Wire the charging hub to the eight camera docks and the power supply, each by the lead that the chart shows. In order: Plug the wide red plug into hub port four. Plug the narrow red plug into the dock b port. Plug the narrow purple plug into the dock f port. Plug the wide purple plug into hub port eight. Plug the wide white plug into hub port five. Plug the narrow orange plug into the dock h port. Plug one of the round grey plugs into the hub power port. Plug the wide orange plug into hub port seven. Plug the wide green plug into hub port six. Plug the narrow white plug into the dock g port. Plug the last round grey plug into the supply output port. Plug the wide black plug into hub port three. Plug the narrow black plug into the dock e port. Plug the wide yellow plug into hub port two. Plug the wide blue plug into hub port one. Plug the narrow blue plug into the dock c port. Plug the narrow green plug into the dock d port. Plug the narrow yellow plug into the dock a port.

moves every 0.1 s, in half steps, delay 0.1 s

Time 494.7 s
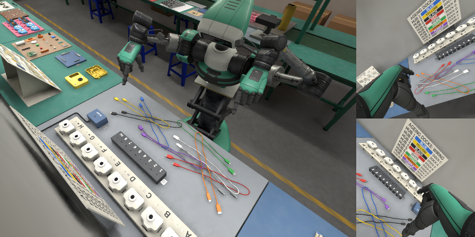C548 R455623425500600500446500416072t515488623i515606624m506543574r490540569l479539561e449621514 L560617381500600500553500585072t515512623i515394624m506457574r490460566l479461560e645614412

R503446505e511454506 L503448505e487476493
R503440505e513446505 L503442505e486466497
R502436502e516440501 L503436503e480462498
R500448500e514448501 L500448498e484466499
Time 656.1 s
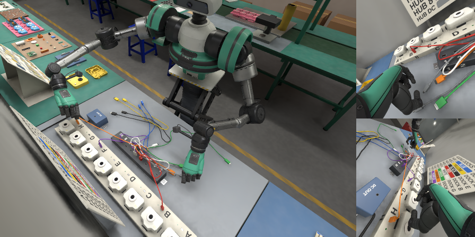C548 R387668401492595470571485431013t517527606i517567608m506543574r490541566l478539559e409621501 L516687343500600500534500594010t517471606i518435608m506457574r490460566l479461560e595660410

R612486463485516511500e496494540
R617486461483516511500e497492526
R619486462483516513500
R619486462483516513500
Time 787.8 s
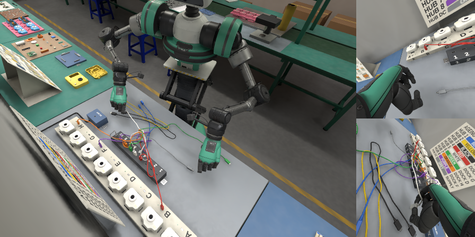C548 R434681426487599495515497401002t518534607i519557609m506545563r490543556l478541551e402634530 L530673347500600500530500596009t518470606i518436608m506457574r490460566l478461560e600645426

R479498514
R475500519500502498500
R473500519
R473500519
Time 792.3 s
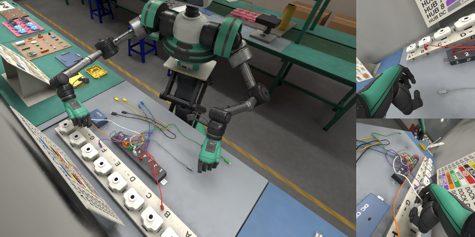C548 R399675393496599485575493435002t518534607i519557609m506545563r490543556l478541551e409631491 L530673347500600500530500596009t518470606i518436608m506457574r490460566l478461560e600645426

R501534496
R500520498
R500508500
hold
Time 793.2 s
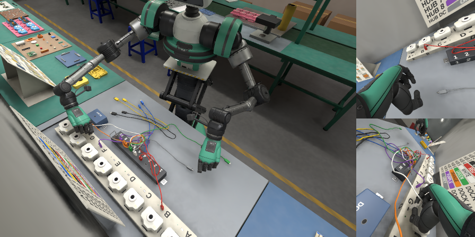C548 R399683391495599484575493435002t518534607i519557609m506545563r490543556l478541551e412633488 L530673347500600500530500596009t518470606i518436608m506457574r490460566l478461560e600645426

R498512502494508499500
R500512502494508499500
R500512502494506499500
R500512502496492499500
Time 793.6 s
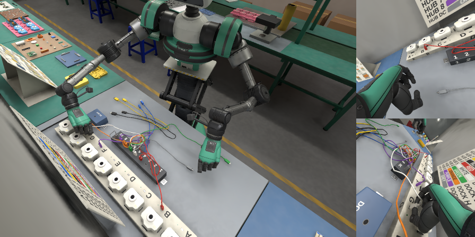C548 R399685391494598480572490432002t517534607i519557609m506545563r490543556l478541551e411635491 L530673347500600500530500596009t518470606i518436608m506457574r490460566l478461560e600645426

R502512502498478500500 L500500500
R502514500500486500500
R502514500502502500500e497498505
R500512502502508500500
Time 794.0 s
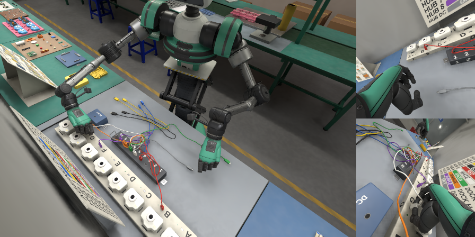C548 R399686390496597477577488437002t517534607i519557609m506545563r490543556l478541551e412635490 L530673348500600500530500596009t518470606i518436608m506457574r490460566l478461560e600645426

hold
hold
hold
R500518502498504500500
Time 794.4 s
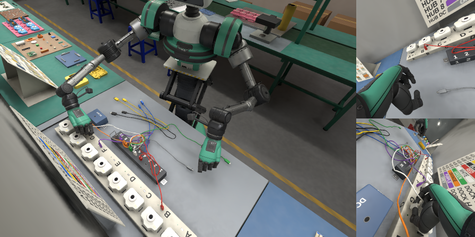C548 R399686390495597477575488435002t517534607i519557609m506545563r490543556l478541551e411635491 L530673348500600500530500596009t518470606i518436608m506457574r490460566l478461560e600645426

R500524502496506501500
R501528504498506502500
R502532502
R500532502
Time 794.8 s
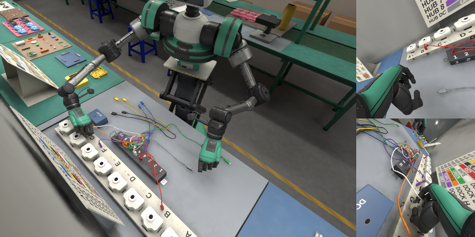C548 R399686390494597475573487433002t517534606i519557609m506545563r490543556l478541551e411636493 L530673348500600500530500596009t518470606i518436608m506457574r490460566l478461560e600645426

hold
hold
hold
R500522502t503520489i504479485r500500501 L491516502500510500500
R500516502t502510496i502490492m500499505r500499502l500499501 L484532509500518500500
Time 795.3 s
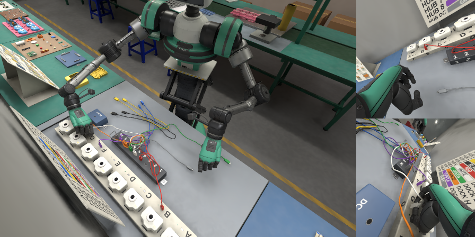C548 R399687390494597475572487432002t517535605i518558609m506545563r490543556l478541551e411636493 L530673348500600500530500595009t518470606i518436608m506457574r490460566l478461560e600645426

R500508502500500500500t501498501i499504498m500498508r500498505l501498505 L474552517500530498500
R500502500t501493501i499509499m500500507r500498508l501498508 L469560520500536498500
R500496500t501491502i499510500m500500504 L473554521500534500500
R500494498t500493501m500500504r500499505 L480540516500524502500
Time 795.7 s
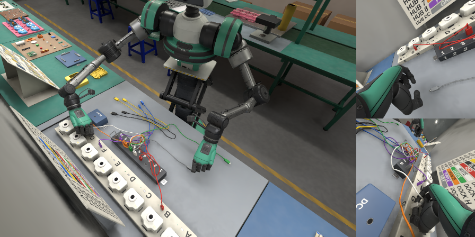C548 R399688391494597475572487432005t517532606i518562607m506543569r490541561l479539556e411637494 L526682351501600500546500589009t518470606i518436608m506457574r490460566l478461560e600647428

R497490497t500498500i500502500m500500506r500500502 L490522510500514502500
R495486493i500499500m500500503r500500501
R490468490
R492452490
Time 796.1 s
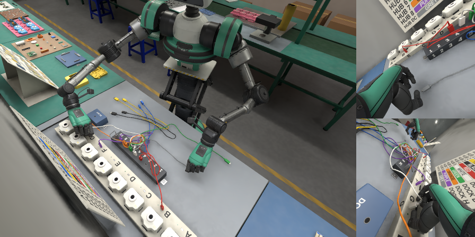C548 R398685390494597475572487432014t517526607i517567607m506544575r490540566l479539559e411635492 L523687353500600500557500582009t518470606i518436608m506457574r490460566l478461560e601648429

R498432491498502502500
R513424495497504503500
R545430499492508507500
R576448506487512512500
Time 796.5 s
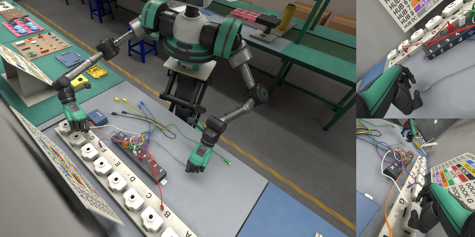C548 R399672388492596473571487431014t517526607i517567607m506543575r490540566l479539559e408632495 L523687353500600500557500582009t518470606i518436608m506457574r490460566l478461560e601648429

R606468512483516515500
R619476515479518514500e483506562
R629482517477520513500e490508545
R632480516477520513500e503520523
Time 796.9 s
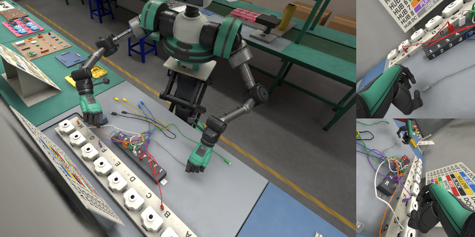C548 R416666389480592465565485426014t517527607i517567607m506543575r490540566l479539559e405634505 L523687353500600500557500582009t518470606i518436608m506457574r490460566l478461560e601648429

R628482515479518514500
R620480513479518514500
R620482513480520516500
R624480514478520516500
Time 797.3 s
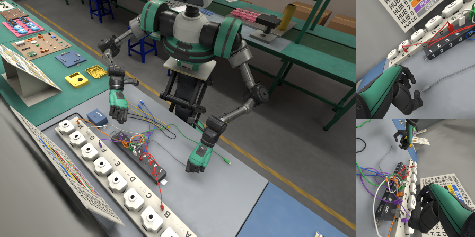C548 R441662392467583455558480421014t517527607i517567607m506543575r490540566l479539559e407640507 L523687353500600500557500582009t518470606i518436608m506457574r490460566l478461560e601648429

R620478513478520516500
R608482513481518514500
R582486509485514511500
R554490505490508508500
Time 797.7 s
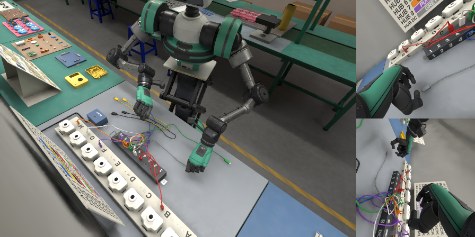C548 R464658395453572449549473417014t517527607i517567607m506543575r490540566l479539559e419651499 L523687353500600500557500582009t518470606i518436608m506457574r490460566l478461560e601648429

R524494503
hold
hold
R500500500500500500500
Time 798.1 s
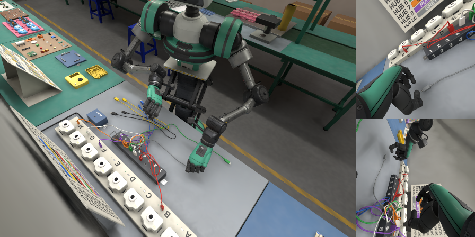C548 R471656395449568448547471417014t517527607i517567607m506543575r490540566l479539559e425654496 L523687353500600500557500582009t518470606i518436608m506457574r490460566l478461560e601648429

hold
L500506500
L498520502
L495534503500498498500
L495544503500496498500
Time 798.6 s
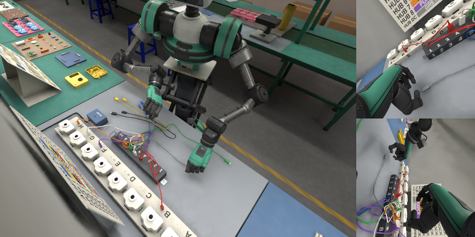C548 R471656395449568448547471417014t517527607i517567607m506543575r490540566l479539559e425654496 L523689353500600500557500582009t518470606i518436608m506457574r490460566l478461560e600649430

L495542503
L498534502
L500524500
L500518500
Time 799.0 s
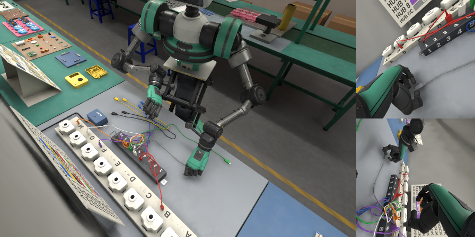C548 R471656395449568448547471417014t517527607i517567607m506543575r490540566l479539559e425654496 L522697354501600500555499583009t518470606i518436608m506457574r490460566l478461560e599651431

L500510502
L500506502
Li499499501
hold
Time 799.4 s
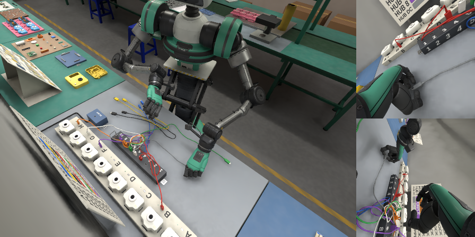C548 R471656395449568448547471417014t517527607i517567607m506543575r490540566l479539559e425654496 L522698354500600500555500583009t518470606i518436607m506457574r490460566l478461560e598652431

hold
Lt500495500i500504501
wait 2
Li500504501
Lt500499500i501504500
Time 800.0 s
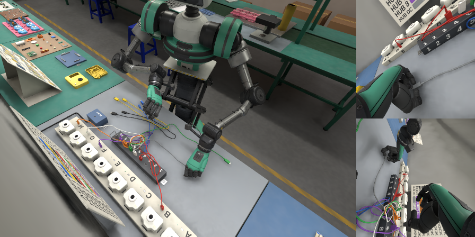C548 R471656395449568448547471417014t517527607i517567607m506543575r490540566l479539559e425654496 L522698353500600500555500583003t518466606i518439607m506457574r490460566l478461560e598652431

Lt500498500i501505500
Li500502500
Lt500500499l501500499
Lt500498498i500503499m500500498r500500498l501500498
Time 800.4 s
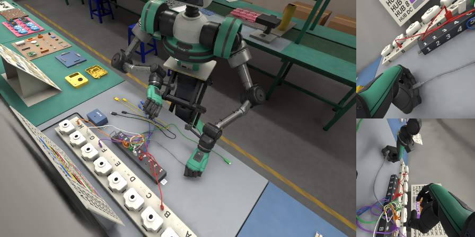C548 R471656395449568448547471417014t517527607i517567607m506543575r490540566l479539559e425654496 L522698353500600500555500583001t517465607i519441608m506457574r490460566l478461560e598652431

Lt501496497i501505497m500500497r500500497l501500497
Li501505498m500500497r500500497
Lt501495498i501506498m500500497r500500497l501500497
Lm500500497r500500497
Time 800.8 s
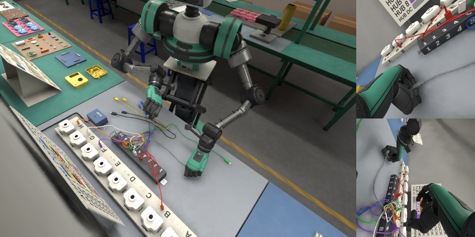C548 R471656395449568448547471417014t517527607i517567607m506543575r490540566l479539559e425654496 L522699353500600500555500583000t518464605i519442607m506457571r490460563l479461557e598652431

Lm500500497r500500497l500500498
Lt500495498m500500497r500500497l500500498
hold
Rt500502500i500499500m500500499 L502502502t501490495i502510495m500500497r500499498l500499498
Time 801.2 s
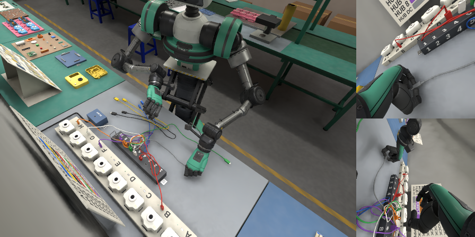C548 R471656395449568448547471417014t517527607i517567607m506543575r490540566l479539559e425654496 L522698353500600500555500583000t518464605i519442607m507457568r490460560l479461554e598652431

Rt500504499i500496499m500500497r500500498l500500499 L502496502t502484491i503515491m500499498
Rt500501500i500499500m500500499r500499500l500500501 L499482504503502503500t502483491i503516491m500499498
Rm500500501r500500501l500500501 L496464507504506509500t502483490i503516490m500499498r499499499l500499499
L491450514510512519500
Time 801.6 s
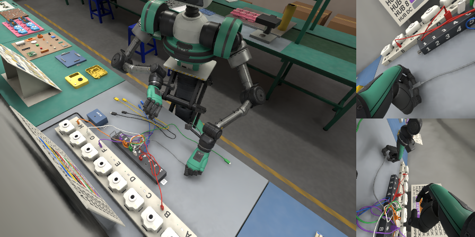C548 R471656395449568448547471417010t518529606i518565607m506543573r490540565l479539559e425654496 L522696354499600501556500583000t518464606i519443608m507456564r490459558l479460552e599651431

L486446526517520526500i503517489r500499499l500499499
L478448534523526536500r500499499l500499499
L473458541526528540500
L470470547528530543500
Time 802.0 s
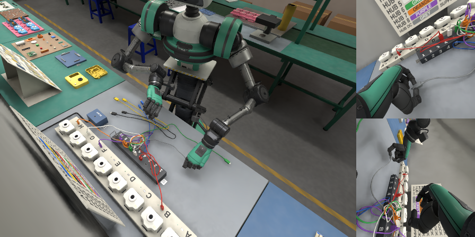C548 R471656395449568448547471417012t517528607i517566607m506543574r490540566l479539560e425654496 L518686360481597514567502575000t518464606i519443608m507455563r490458556l478458551e602649431

L468478553527530545500
L468482553526530542500
L469484551526528542500
R500500500 L469484551526528540500
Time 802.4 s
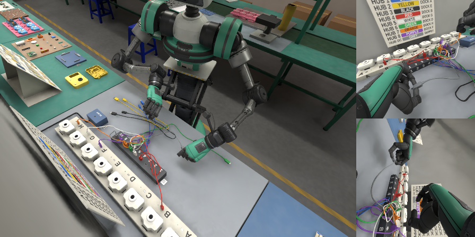C548 R471656395449568448547471417012t517528607i517566607m506543574r490540566l479539560e425654496 L511681371460584537579511561000t518464606i519443608m507455563r490458556l478458551e600653434

L468486553526528542500
R508498502 L466484552526528542500
R520492504 L466486552528530543500
R545484508 L466484554528530543500
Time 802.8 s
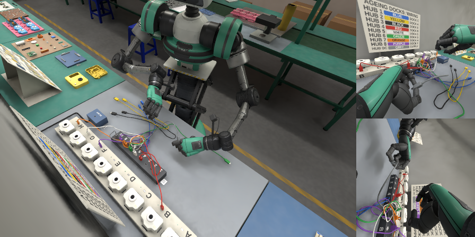C548 R471656395449568448547471417012t517528607i517566607m506543574r490540566l479539560e425654495 L505678381449565556583523550000t518464606i519442608m507455563r490458556l478458551e594658435

R573476513500502500500 L466484554528530543500
R589478515 L468486553526528540500
R587488514 L472486547525526538500
R568508508 L476488538518522530500
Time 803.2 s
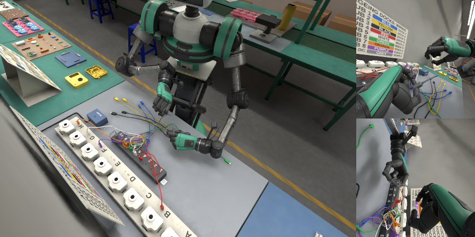C548 R486652398448568448546471416012t517528607i517566607m506543574r490540566l479539560e436657487 L498673393448534578583541538000t518464606i519442608m507455563r490458556l478458551e580663437

R544528503 L482490527514516521500
R525534499e513506499 L490496516508508512500
R513528499 L496498507
R507514497 L500500502
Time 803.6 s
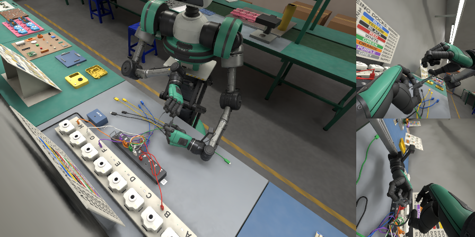C548 R494657398448568448546471416012t517528607i517566607m506543574r490540566l479539560e440659486 L495671398452520585580549534000t518464606i519442608m507455563r490458556l478458551e575664437

R502508498
hold
hold
hold
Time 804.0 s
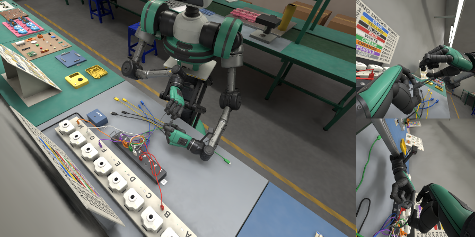C548 R495659398448568448546471416012t517528607i517566607m506543574r490540566l479539560e440659486 L494671399452520585580549534000t518464606i519442608m507455563r490458556l478458551e575664437

R502506498498504502500
R505516497495506503500
R509526494493508505500
R510532492493510505500
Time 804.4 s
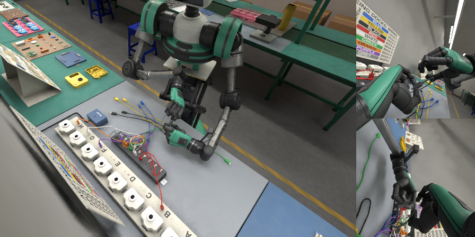C548 R495661398446566448544470416012t517528607i517566607m506543574r490540566l479539560e441659486 L495671399452520585580549534000t518464606i519442608m507455563r490458556l478458551e575664437

R508530491495508503500
R504526493498504502500
R501520494498502502500
R501514496
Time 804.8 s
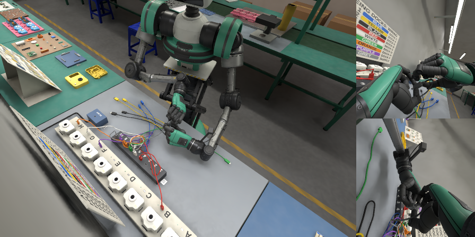C548 R497666396442564449541469414012t517528607i517566607m506543574r490540566l479539560e445661486 L495671398452520585580549534000t518464606i519442608m507455563r490458556l478458551e575664437

R500508498
hold
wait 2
Rt500505500i500495500
hold
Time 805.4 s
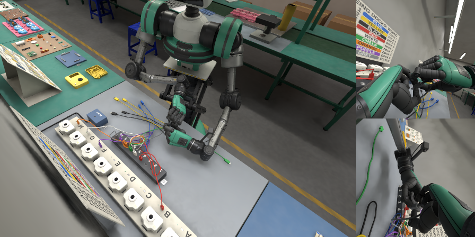C548 R497668395442563449541468414011t517528607i517566607m506543574r490540566l479539560e445661487 L495671398452520585580549534000t518464606i519442608m507455563r490458556l478458551e575664437

Ri501495500
Rt500502500i501495500
Rt500497499i501495500
Ri500495500
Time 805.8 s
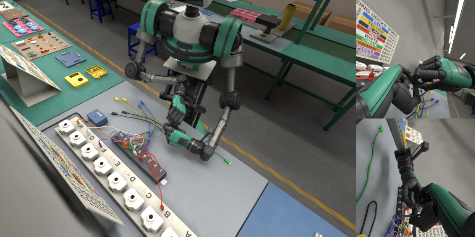C548 R497668395442563449541468414004t517532607i518560608m506544574r490540566l479539560e445661487 L495671398452520585580549534000t518464606i519442608m507455563r490458556l478458551e575664437

Rt500497500i500495500
Ri500495500
Rt500503499i500498498r500500499l500500499 Lt503483490i504517487r500499499
Rt501511496i502492494m500500498r500500497l500500498
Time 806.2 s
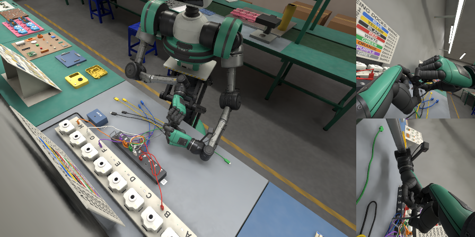C548 R497668395442563449541468415005t517529606i519554608m507543574r490540566l479539560e445661487 L494671399452520585580549534000t517464606i519442608m507455563r490458556l478458551e575664437

Rt502518492i503485490m500500497l501500497
R500500502t503522489i505481486m500500497r500500497
Rt502521488i504479485m500500497r500500497l501501497
Rt503522487i505478484m500500497r500500497
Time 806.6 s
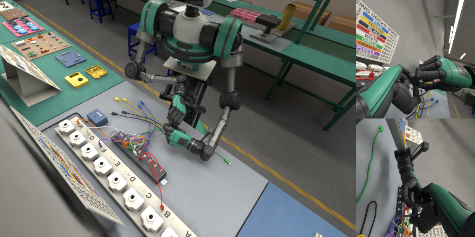C548 R497668396442563449541468415001t517533606i519555608m507544571r490540563l479539557e445661487 L495671398452520585580549534000t517464606i518442608m507455563r490457556l478458551e575664437

Rt503522486m500500497r500500497l500500498
Ri505477483m500500497r500500497l500500498
hold
Rm500500497r500501498l500501498 Lt502487493i503514491
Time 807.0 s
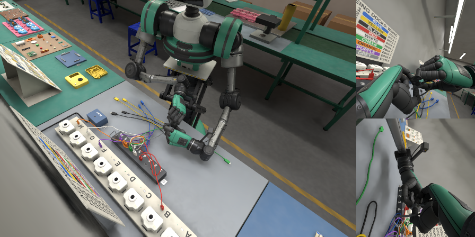C548 R497668396442563449541468415001t517534607i519555609m507544569r490540559l479540554e445661487 L494671399452520585580549534000t517464606i518442608m507455563r490457556l478458551e575664437

Lt501495498i501505497
Lt500501500i500499500
Rt503523485i505477482m500500497r499501498l500501499 Lt500502500
Lt500503500i500498500
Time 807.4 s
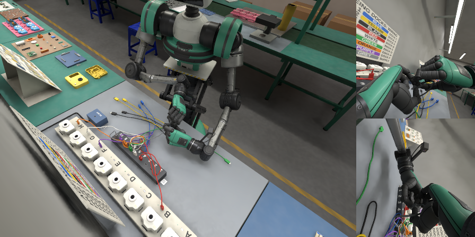C548 R497668396442563449541468415001t517534607i519555610m507544566r490541558l479541552e445661487 L494671398452520585580549534001t517464606i518442608m507455563r490457556l478458551e575664437

Lt501503501i500498500
Rm500501498r500502499l500500499 Lt500505502i499494500m500500502r500501501l500501501
Lt500504500m500501505r500501502
Lm500502507r500502506l501502505
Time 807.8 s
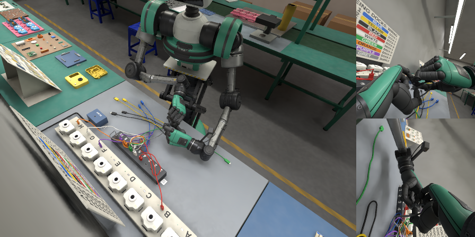C548 R496668396442563449541468414001t517534607i519555610m507545564r490543556l478542551e445661487 L495671398452520585580549534008t517470608i518437608m507456564r490458556l478459551e575664437

Lm500501507r500501504l501501503
Lm500500505l501501505
Lm500499503r500500502l500501504
Ll500501504
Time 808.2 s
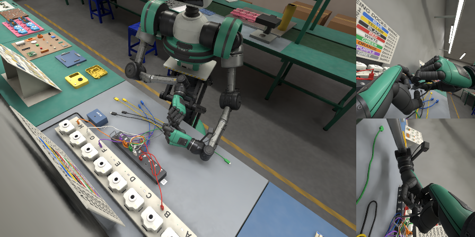C548 R496668396442563449541468414001t517534607i519555610m507545563r490543555l478542551e445661487 L495671398452520585580549534010t517471606i517435608m507457572r490459561l479460556e575664437

Lm500500501r500500502l500500502
L501500494r500500502
L507502477r500500502
L511504459r500500502
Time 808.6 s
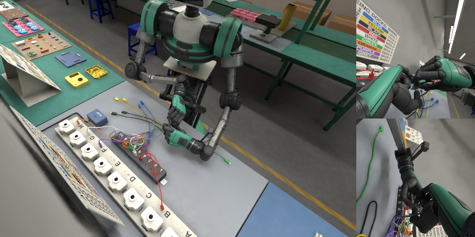C548 R496668396442563449541468414001t517534607i519555610m507545563r490543555l478542551e445661487 L495671398452520585580549534010t517471606i517435608m507457574r490459564l478461559e575664437

L515508448
L515508448
L509504465
L503500486500502500500
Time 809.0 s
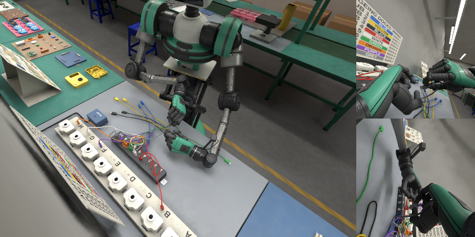C548 R497668395442563449541468414001t517534607i519555610m507545563r490543555l478542551e445661487 L498673388452520585580549534010t517471606i517435608m507457574r490459565l478461559e569657428

hold
hold
hold
R489500506501506496500 L509496494495496495500
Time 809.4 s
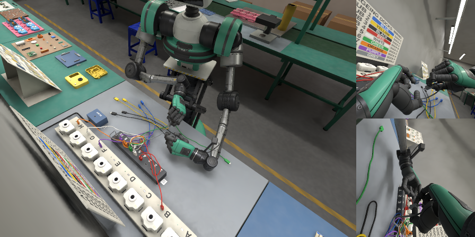C548 R497668396442563449541468415001t517534607i519555610m507545563r490543555l478542551e445661487 L498673387452520586581549533010t517471606i517435608m507457574r490459565l478461559e569657427

R475502513502514490500 L519490488490492488500
R454504525504526482500 L535478479482488478500e564496506
R436506533503536476500 L549472474474484470500
R421508543504544470500e491514535 L555468471467478462500
